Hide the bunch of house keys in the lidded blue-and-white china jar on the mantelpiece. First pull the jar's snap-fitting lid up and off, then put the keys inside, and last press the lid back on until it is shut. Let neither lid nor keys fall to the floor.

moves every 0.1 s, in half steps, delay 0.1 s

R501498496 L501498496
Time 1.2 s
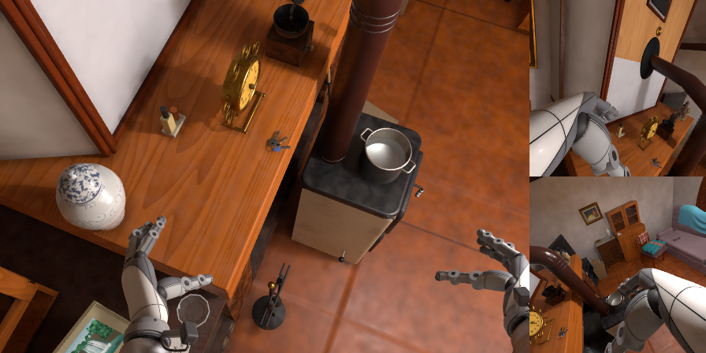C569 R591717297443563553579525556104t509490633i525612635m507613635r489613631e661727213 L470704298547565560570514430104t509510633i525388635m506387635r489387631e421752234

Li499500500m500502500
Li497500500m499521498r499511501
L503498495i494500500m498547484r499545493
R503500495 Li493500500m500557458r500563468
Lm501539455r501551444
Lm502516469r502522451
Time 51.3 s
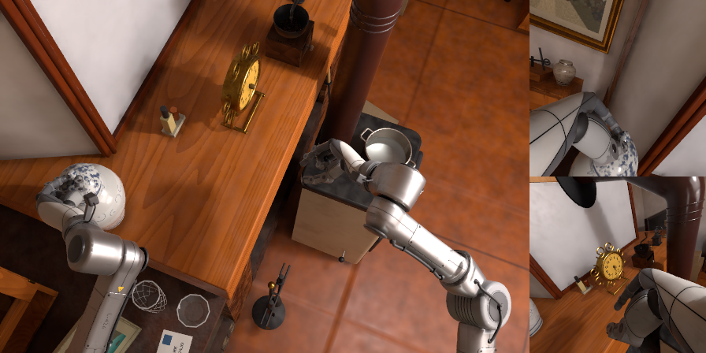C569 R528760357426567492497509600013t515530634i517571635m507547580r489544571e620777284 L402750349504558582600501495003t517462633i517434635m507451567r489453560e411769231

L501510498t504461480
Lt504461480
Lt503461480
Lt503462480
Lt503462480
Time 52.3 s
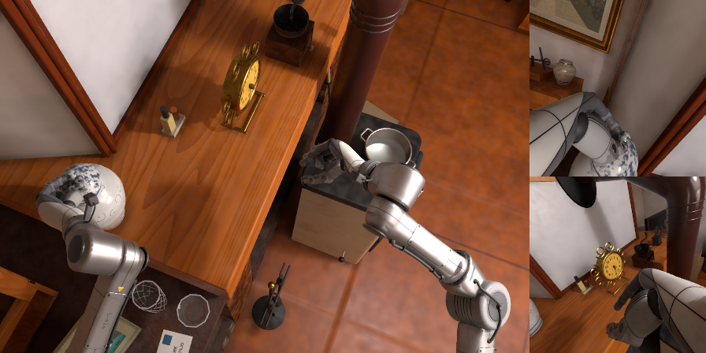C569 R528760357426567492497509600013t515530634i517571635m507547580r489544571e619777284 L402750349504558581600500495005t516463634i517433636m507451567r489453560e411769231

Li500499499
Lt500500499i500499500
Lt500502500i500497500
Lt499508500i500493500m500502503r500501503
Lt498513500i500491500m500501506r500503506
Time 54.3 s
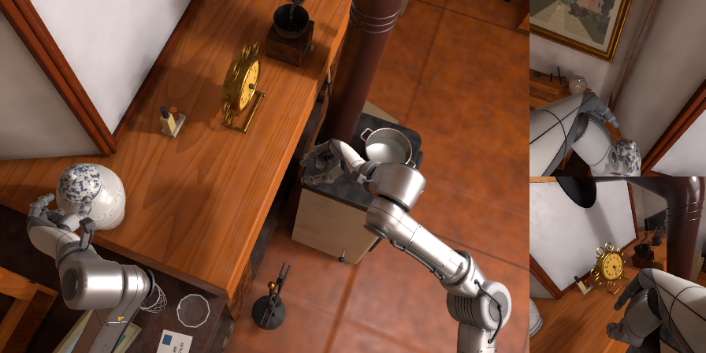C569 R529760357426567492497509600013t515530634i517571635m507547580r489544571e620777284 L409730331504558581600500495034t513484634i516414635m507453580r489456571e411769234

hold
L502498497
hold
hold
L504496493
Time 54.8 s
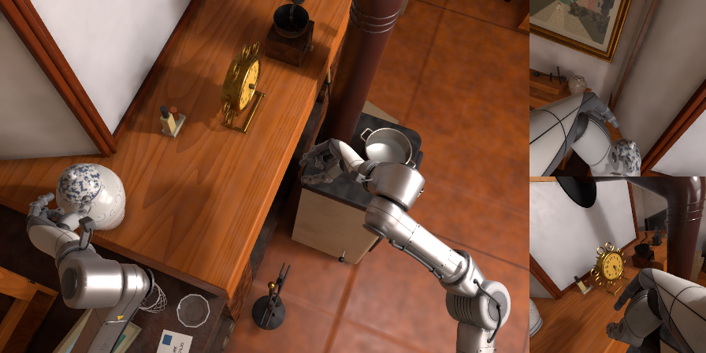C569 R528760357426567492497509600013t515530634i517571635m507547580r489544571e620777284 L409730331504558581600500495034t513484634i516414635m507453580r489456571e411769234

hold
hold
hold
hold
hold
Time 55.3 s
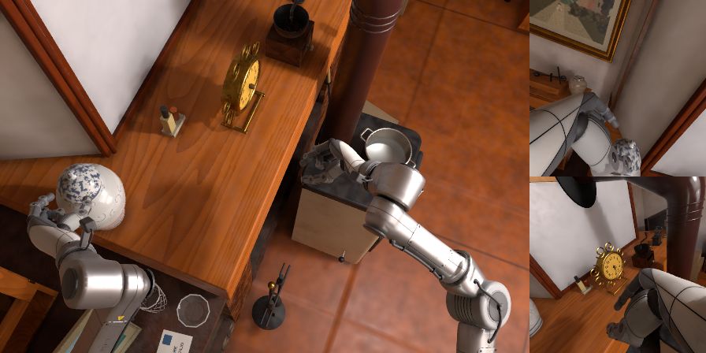C569 R528760357426567492497509600013t515530634i517571635m507547580r489544571e620777284 L409730331504558581600500495034t513484634i516414635m507453580r489456571e411769234

hold
hold
hold
hold
hold
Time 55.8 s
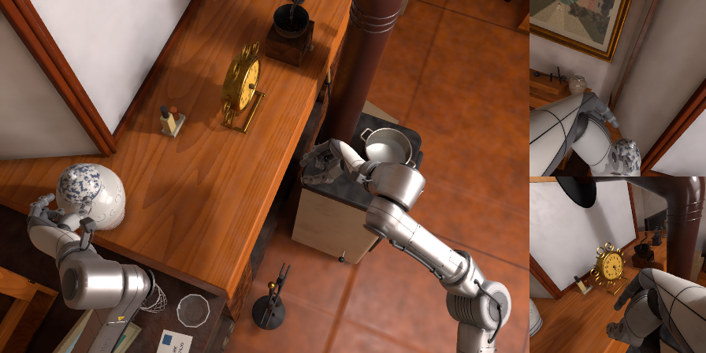C569 R528760357426567492497509600013t515530634i517571635m507547580r489544571e620777284 L409730331504558581600500495034t513484634i516414635m507453580r489456571e411769234

hold
hold
hold
hold
hold
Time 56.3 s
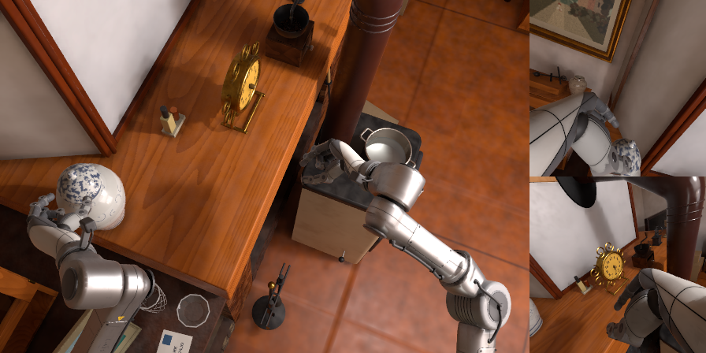C569 R528760357426567492497509600013t515530634i517571635m507547580r489544571e620777284 L409730331504558581600500495034t513484634i516414635m507453580r489456571e411769234

done
